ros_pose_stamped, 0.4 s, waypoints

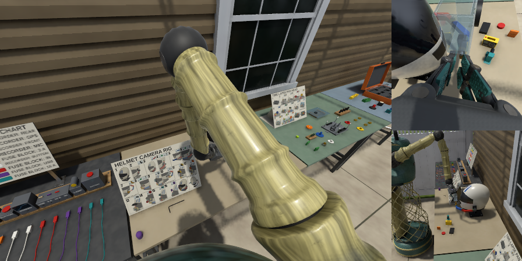R 702 -339 974, 36 -68 -63, -92 -18 -34, 14. Base. Head -15 40. Camera 132 -22 1684, 74 -19 -64, -26 -97 0
pose: {position: {x: 0.7017, y: -0.3393, z: 0.9735}, orientation: {x: 0.651, y: -0.626, z: 0.408, w: 0.133}}
gripper: {position: 0.0138}
base: {forward: 0.0000, left: 0.0000, turn_left: 0.000}
head: {pan: -0.258, tilt: 0.699}

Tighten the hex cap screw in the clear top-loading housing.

pose: {position: {x: 0.7050, y: -0.3390, z: 0.9744}, orientation: {x: 0.567, y: -0.654, z: 0.501, w: -0.011}}
gripper: {position: 0.0000}
base: {forward: 0.0001, left: 0.0000, turn_left: 0.000}
